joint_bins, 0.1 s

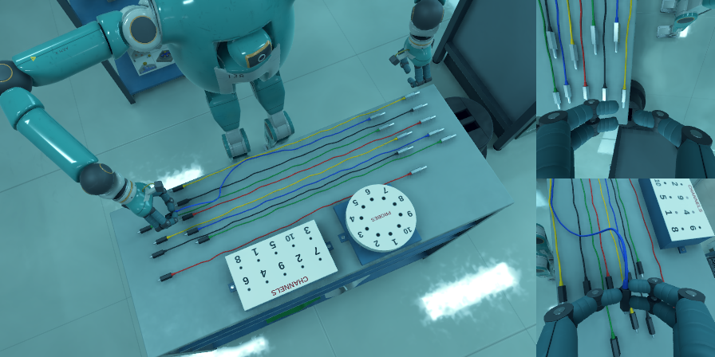R joints 52 101 -52 111 117 -45 23, 452 -343 99, 29 44 -85, 95 -18 24, 7, tips 0 -13 129, 12 11 131, -12 11 131. L joints 51 115 -50 129 96 -65 37, 331 423 108, 7 5 -100, -100 -1 -7, 17, tips 0 18 130, 12 -16 130, -12 -16 130. Torso joints 457. Base. Camera 863 -158 1121, -37 8 -93, 37 93 -7

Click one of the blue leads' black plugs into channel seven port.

130 119 132 122 136 130 126 0 128 129 127 128 127 128 128 127 127 128 128 128 128 128 128 128 34 128 128 128 128 128 128 128 128 128 128 128 128 128
